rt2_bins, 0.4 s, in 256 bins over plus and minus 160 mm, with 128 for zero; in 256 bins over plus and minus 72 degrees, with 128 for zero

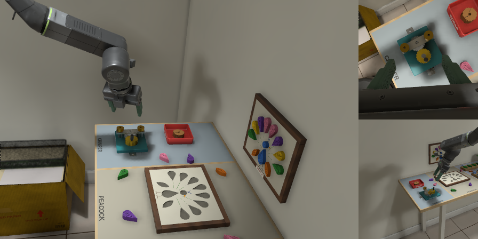R 592 284 160, 6 50 -87, 99 -12 0, 80. Camera 771 -696 680, 0 88 -48, 99 5 10

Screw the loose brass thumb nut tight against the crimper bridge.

1 128 128 128 128 128 128 70
